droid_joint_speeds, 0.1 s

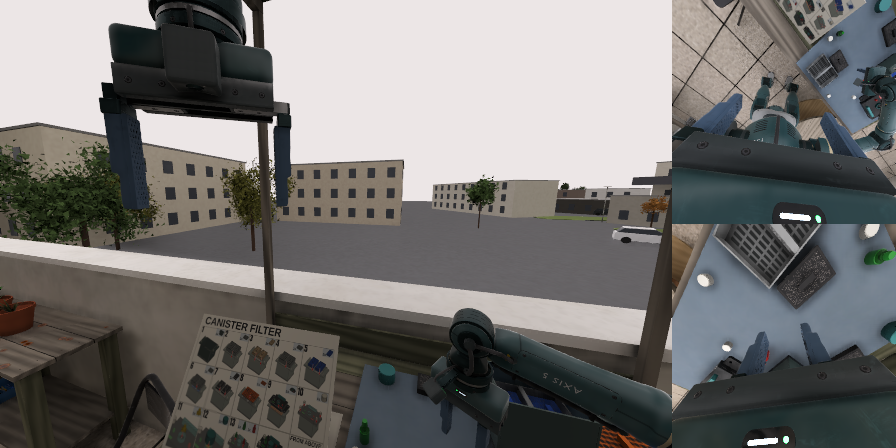R joints 44 70 -40 116 -101 101 -74, 387 -349 167, 0 -1 -100, 93 38 0, 46. L joints 165 -3 -134 56 -10 111 -138, 352 20 607, 0 0 -100, 0 -100 0, 110. Torso joints 480. Base. Camera 118 -27 608, 95 -29 -14, -29 -96 0

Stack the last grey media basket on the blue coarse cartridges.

[-0.10, -0.44, -0.34, 0.41, -0.36, -0.04, -0.25, 0.58, 0.00, 0.00, 0.00, 0.00, 0.00, 0.00, 0.00, 0.00, 0.000, 0.000, 0.000, 0.00]
